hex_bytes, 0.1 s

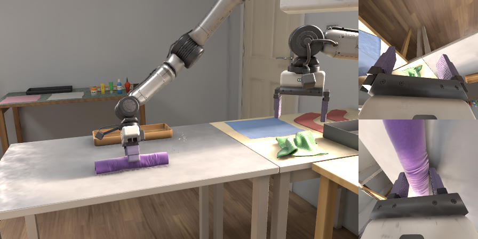R -164 381 974, 13 90 -42, -26 44 86, 49. L 292 182 744, 0 100 0, -90 0 43, 94. Base. Camera 409, -1 25 97, 100 2 0

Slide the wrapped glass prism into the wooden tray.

800800800800800800AD0800800800800800800000800800800
